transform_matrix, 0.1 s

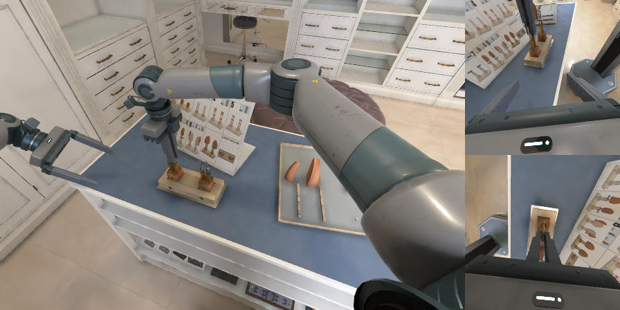R 672 -4 150, -1 -1 -100, 77 -64 0, 11. L 721 221 134, -24 -75 -62, -95 30 0, 128. Base. Head -19 46. Camera 134 -25 680, 65 -23 -72, -33 -95 0
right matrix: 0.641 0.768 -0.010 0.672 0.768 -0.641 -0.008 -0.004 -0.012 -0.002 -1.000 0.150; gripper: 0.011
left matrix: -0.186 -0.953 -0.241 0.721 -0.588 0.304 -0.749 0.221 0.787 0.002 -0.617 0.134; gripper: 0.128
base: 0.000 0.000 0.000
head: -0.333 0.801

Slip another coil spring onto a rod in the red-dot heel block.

right matrix: 0.640 0.768 -0.011 0.672 0.768 -0.640 -0.009 -0.005 -0.014 -0.003 -1.000 0.149; gripper: 0.023
left matrix: -0.186 -0.953 -0.240 0.721 -0.590 0.304 -0.748 0.221 0.786 0.003 -0.619 0.134
